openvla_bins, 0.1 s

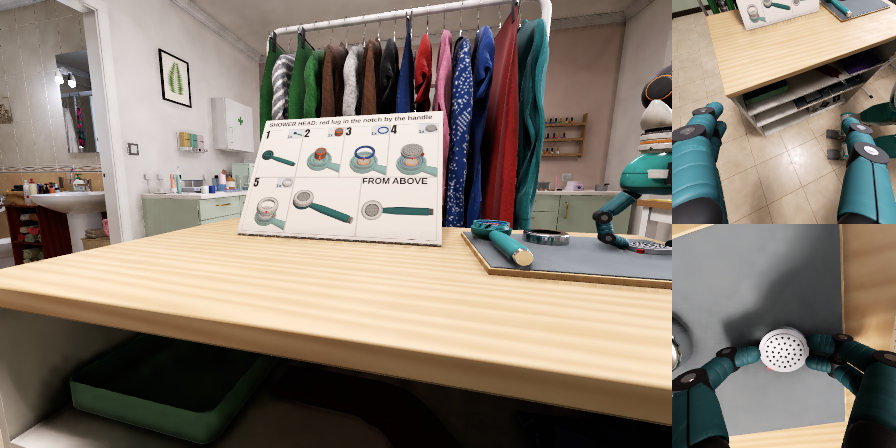R 483 41 454, 0 99 16, 90 8 -44, 45, tips 0 -32 131, 12 30 130, -12 29 131. L -421 -113 45, 46 56 69, 75 16 -64, 126, tips 0 75 145, 12 -74 147, -12 -74 147. Base. Head -45 9. Camera 984, 0 -99 -16

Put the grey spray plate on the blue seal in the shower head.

128 123 127 128 128 128 58 128 128 128 128 128 128 128 127 128 128 128 128 128 128 128 255 128 128 128 128 128 128 128 128 128 128 128 128 128 128
